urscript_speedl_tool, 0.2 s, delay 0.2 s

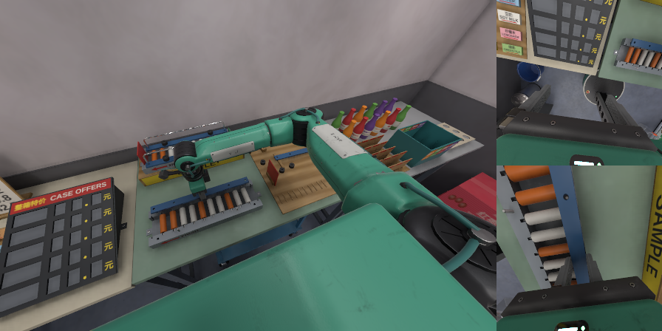R -180 566 334, 0 100 0, -36 0 93, 27. L -493 301 45, 0 100 0, 93 0 38, 110. Base. Head -22 50. Camera 1474, 0 77 64, 100 0 0

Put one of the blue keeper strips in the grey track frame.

speedl(in_tool([0.002, 0.001, 0.004, 0.00, 0.00, 0.00]), a=5) # right
rq_move(214) # right
speedl(in_tool([0.000, 0.000, 0.000, 0.00, 0.00, 0.00]), a=5) # left
rq_move(0) # left
set_base([0.000, 0.000, 0.00])
set_head([0.00, 0.00])
